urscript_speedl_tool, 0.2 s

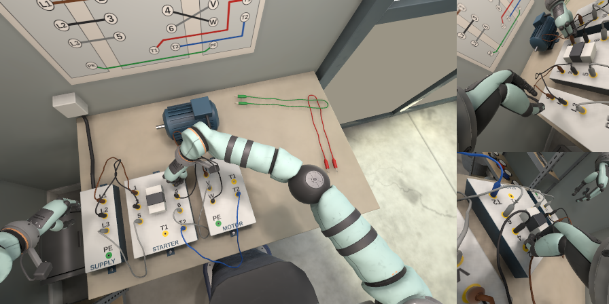R -118 701 153, 0 100 -1, -84 0 -55, 0, tips 29 55 85, 17 35 53, 5 33 53. L -355 603 35, 0 100 0, -23 0 -97, 10, tips 13 -23 104, 13 -55 106, 6 -37 62. Base. Camera 781, 6 94 33, 100 -6 0

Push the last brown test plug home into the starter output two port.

speedl(in_tool([-0.001, 0.003, 0.021, 0.00, 0.00, 0.00]), a=5) # right
rq_move(255) # right
set_thumb([0.000, 0.000, 0.000]) # right
set_index([0.000, 0.000, 0.000]) # right
set_middle([0.000, 0.000, 0.000]) # right
speedl(in_tool([0.000, 0.000, 0.000, 0.00, 0.00, 0.00]), a=5) # left
rq_move(223) # left
set_thumb([0.000, 0.000, 0.000]) # left
set_index([0.000, 0.000, 0.000]) # left
set_middle([0.000, 0.000, 0.000]) # left
set_base([0.000, 0.000, 0.00])
